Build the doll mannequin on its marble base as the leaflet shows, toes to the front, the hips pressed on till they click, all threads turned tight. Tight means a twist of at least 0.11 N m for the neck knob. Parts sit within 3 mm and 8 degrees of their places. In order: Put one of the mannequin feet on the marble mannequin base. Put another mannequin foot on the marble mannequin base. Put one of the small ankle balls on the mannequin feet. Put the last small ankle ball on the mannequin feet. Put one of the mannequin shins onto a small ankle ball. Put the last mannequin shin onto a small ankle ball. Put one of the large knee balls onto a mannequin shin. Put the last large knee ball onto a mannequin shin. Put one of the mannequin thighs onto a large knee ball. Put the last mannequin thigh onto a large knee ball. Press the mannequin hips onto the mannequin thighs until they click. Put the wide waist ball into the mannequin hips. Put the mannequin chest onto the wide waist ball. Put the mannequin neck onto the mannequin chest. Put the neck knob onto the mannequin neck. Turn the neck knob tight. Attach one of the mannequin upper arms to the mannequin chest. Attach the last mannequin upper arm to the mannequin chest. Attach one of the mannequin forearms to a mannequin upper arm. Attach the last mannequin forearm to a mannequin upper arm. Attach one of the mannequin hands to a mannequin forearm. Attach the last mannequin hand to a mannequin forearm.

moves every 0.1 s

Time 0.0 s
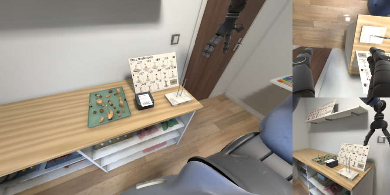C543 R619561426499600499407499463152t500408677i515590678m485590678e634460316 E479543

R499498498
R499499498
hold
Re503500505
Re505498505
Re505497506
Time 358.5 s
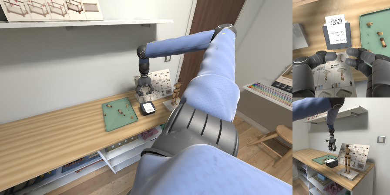C540 R495636419501600500402501482021t500477659i515521660m485521660e597525396 E444540

R487506496500495501500e492515508
R486506495500495500500e487497507
R485505495501495500500e483483505
R484506496501494500500e480476504
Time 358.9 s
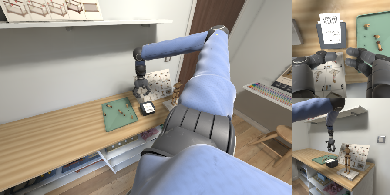C540 R489640418501600500403501474022t500477658i515522660m485521660e590523399 E444540

R481507496500493501500e475473504
R479508495500493501500e471471504
R479509495500493501500e468472504
R479508495500493501500e466474503
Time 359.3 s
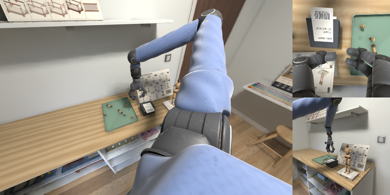C540 R480644416501600500407501464022t500477658i515522660m485521660e575508401 E444540

R477509495500492501500e461473502
R472512494500490502500e456480504
R467514493500489502500
R464516493500489501500
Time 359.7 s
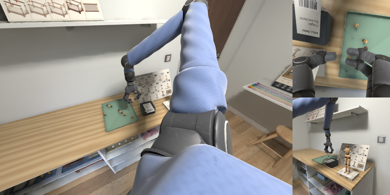C540 R468651414501600500413501451022t500477658i515522660m485521660e554498404 E444540

R461519492500489501500
R458520492500489502500
R456522491500489502500
R454525490500490501500
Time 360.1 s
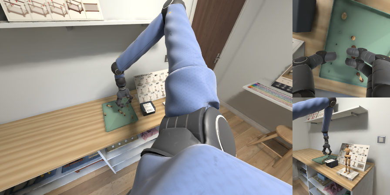C540 R449661410501600500423500437022t500477658i515522660m485521660e529500407 E444540

R461523492501492501500
R474519495501495502500
R488510498500498502500
R498502500
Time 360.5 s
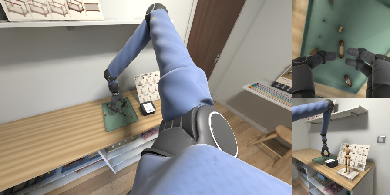C540 R437670408501600500428501430022t500477658i515522660m485521660e513504408 E444540

hold
hold
hold
hold
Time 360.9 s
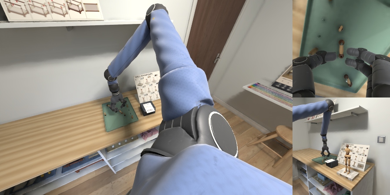C540 R437670408500600500428500430022t500477658i515522660m485521660e513504408 E444540

R500498499
R500498500
hold
hold
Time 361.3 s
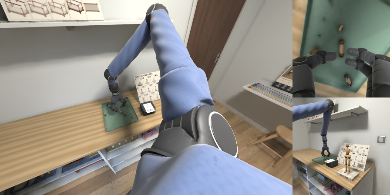C540 R437670408500600500428500430022t500477658i515522660m485521660e513504408 E444540

R500508497500498500500
R500519496500497500500
R500522498501498500500
R500518499501499500500
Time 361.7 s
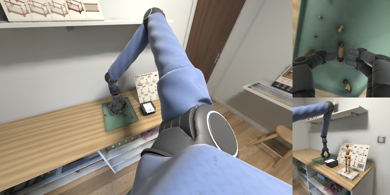C540 R437677408500600500430500428022t500477658i515522660m485521660e510508409 E444540

R500509498
hold
hold
R501498499t500504500i500496500m500496500
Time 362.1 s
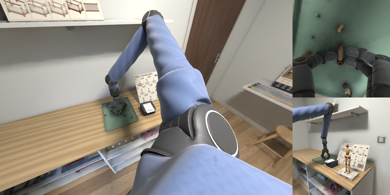C540 R437680407500600500431500428022t500477658i515522660m485521660e509510409 E444540

Rt500505500i500495500m500495500
Rt500505500i500495500m500495500
Rt500504500i500495500m500495500
Ri500495500m500495500
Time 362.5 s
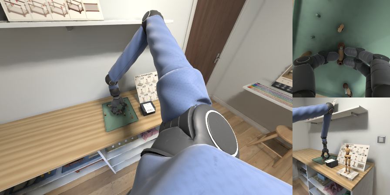C540 R437680408500600500431500428011t500483658i515516660m485516660e509510409 E444540

Rt500503500i500495500m500495500
Rt500499499i500499499m500499499
Rt500501498i500498498m500498498
Rt500503497i500497497m500497497
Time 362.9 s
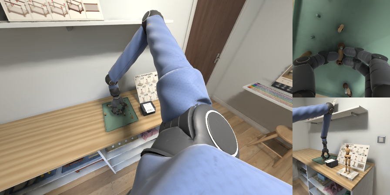C540 R437680408500600500431500428009t500482658i515514660m485514660e509510409 E444540

Rt500504497
Rt500505498m500496499
Rm500496498
hold
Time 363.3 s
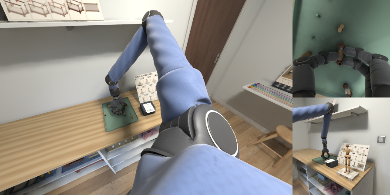C540 R437680408500600500431500428009t500483658i515514660m485514660e509510409 E444540

Ri500496499
hold
hold
hold
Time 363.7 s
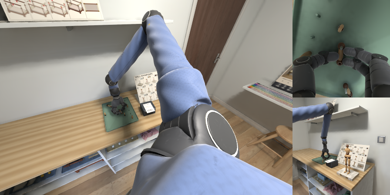C540 R437680407500600500431500428009t500483658i515514661m485514660e509510409 E444540

hold
R500498498
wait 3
R507489500500499500500
R515479501500498500500
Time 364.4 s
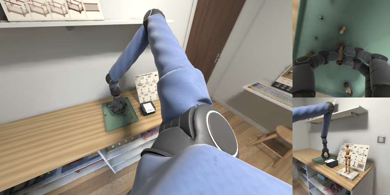C540 R439677408500600500431500427009t500483658i515514661m485514660e511509409 E444540

R528470503500496500500
R540466504500494500500
R544467505500492500500
R543471505500491499500
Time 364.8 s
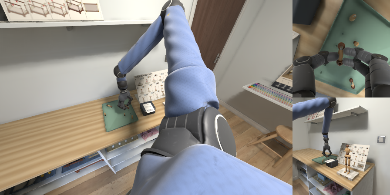C540 R455663410499600500439500421009t500483658i515514661m485514660e532501407 E444540

R541473505500491499500
R538475504500492499500
R538476504500492498500
R536477504500491498500e549506492
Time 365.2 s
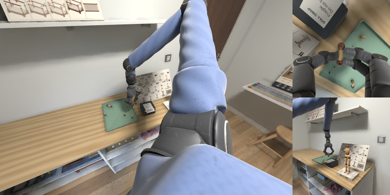C540 R472653413499600500450500413009t500483658i515514661m485514660e554497402 E444540

R532479504500491499500e549513493
R531481504500492499500e539507491
R530481504500492498500e530497488
R529481503500492498500e527493486
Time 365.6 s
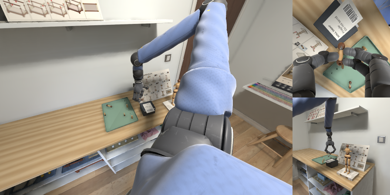C540 R485645415499600500462499408009t500483658i515514661m485514660e574499397 E444540

R529481502500492499500e526491484
R530480503500492499500
R531480504500492499500
R533479504500491499500
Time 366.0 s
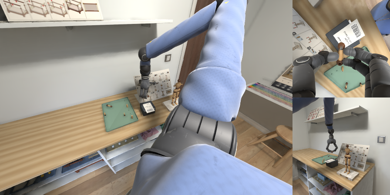C540 R499637417499600500474499403009t500483658i515514661m485514660e586493389 E444540

R536477504500490499500
R539475504500489499500
R545471505500487499500
R551468506500485499500e519466460
